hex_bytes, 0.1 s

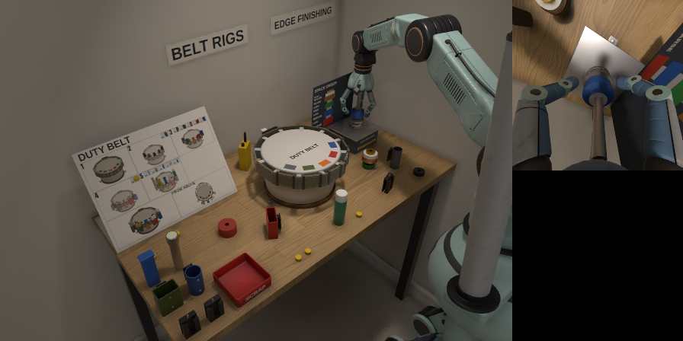R 343 688 1299, 0 100 1, -61 -1 79, 64, tips 0 -40 147, 35 20 146, -35 20 146. Camera 832, -3 59 81, 100 4 0

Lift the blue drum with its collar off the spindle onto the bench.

8008008008008008009B680080C800800800800800800800
